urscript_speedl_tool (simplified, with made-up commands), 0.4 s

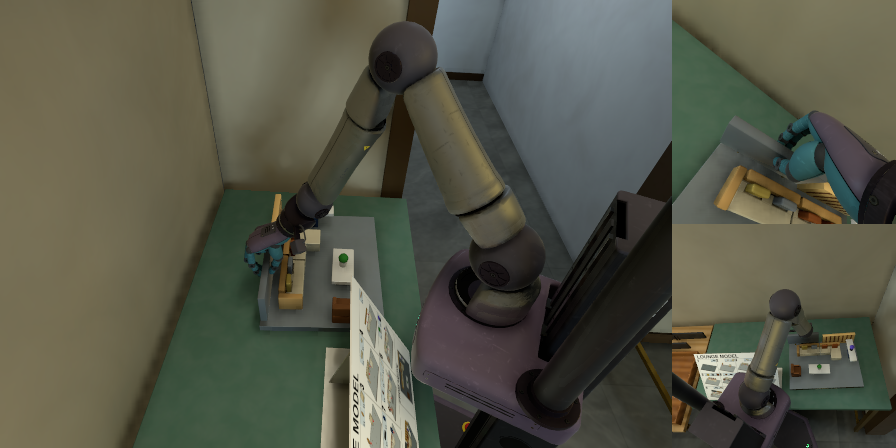R -134 770 665, 0 100 0, -100 0 0, 11, tips 15 34 124, 23 59 126, 6 60 125, -10 43 56, -22 42 51. Base. Camera 889, 3 68 73, 100 -4 0

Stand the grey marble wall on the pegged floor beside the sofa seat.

speedl(in_tool([-0.012, 0.000, 0.024, 0.00, 0.00, 0.00]), a=5)
rq_move(255)
set_thumb([0.000, 0.000, 0.000])
set_index([0.000, 0.000, 0.000])
set_middle([0.000, 0.000, 0.000])
set_ring([0.000, 0.000, 0.000])
set_little([0.000, 0.000, 0.000])
set_base([0.000, 0.000, 0.000])
